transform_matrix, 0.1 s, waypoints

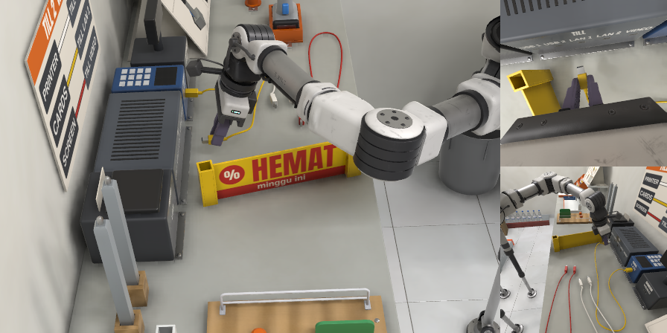R 782 17 76, 35 9 -93, 24 -97 0, 15. Base. Camera 522 1118 1049, 13 -72 -69, -99 -13 -5
matrix: 0.906 0.236 0.350 0.782 0.218 -0.972 0.089 0.017 0.362 -0.004 -0.932 0.076; gripper: 0.015
base: 0.000 0.000 0.000

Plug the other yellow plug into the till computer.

matrix: 0.922 0.149 0.357 0.796 0.137 -0.989 0.057 0.029 0.362 -0.004 -0.932 0.062; gripper: 0.008
